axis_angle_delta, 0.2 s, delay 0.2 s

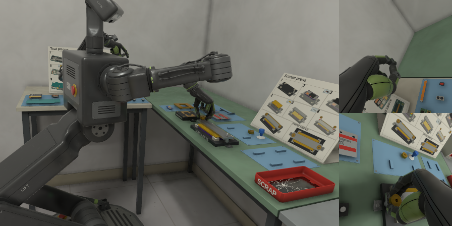R 475 -140 53, 1 -1 -100, 71 -70 1, 18, tips 17 32 124, 23 63 124, 6 67 125, -10 43 56, -22 42 51. L 328 469 229, 31 15 -94, -85 -40 -34, 0, tips 33 -78 94, 29 -110 121, 5 -40 64, -10 -37 59, -22 -38 55. Base. Camera -331 -1019 403, 55 78 -28, 83 -55 8

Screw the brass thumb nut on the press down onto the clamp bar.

right position: -0.2 -0.2 0.0; rotation: 0.00 -0.01 -1.00 52.4; gripper: 0.4; thumb: -0.1 0.5 -0.1; index: 0.0 -0.2 -0.1; middle: 0.0 -0.3 -0.1; ring: -0.1 0.0 0.0; little: 0.1 -0.1 0.1
left position: 0.0 0.0 0.0; thumb: 0.0 0.0 0.1; index: 0.0 0.0 0.0; middle: 0.0 0.0 0.0; ring: 0.0 0.0 0.0; little: 0.0 0.0 0.0
base: 0.0 0.0 0.0
